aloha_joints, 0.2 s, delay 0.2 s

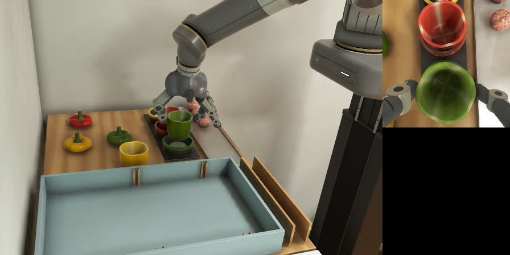R joints -48 67 -62 114 46 49 128, 536 -105 115, -3 -34 -94, -100 9 0, 72, tips 0 -49 176, 30 105 171, 0 46 178, -30 106 171. Torso joints 882. Camera 835 862 596, -29 -84 -45, -95 29 7
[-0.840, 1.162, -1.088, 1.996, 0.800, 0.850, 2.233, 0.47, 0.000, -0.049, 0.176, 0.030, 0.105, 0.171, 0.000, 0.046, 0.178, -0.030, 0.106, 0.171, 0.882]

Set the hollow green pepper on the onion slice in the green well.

[-0.837, 1.164, -1.084, 1.993, 0.804, 0.850, 2.234, 0.38, 0.000, -0.046, 0.176, 0.030, 0.105, 0.171, 0.000, 0.040, 0.177, -0.030, 0.105, 0.171, 0.882]
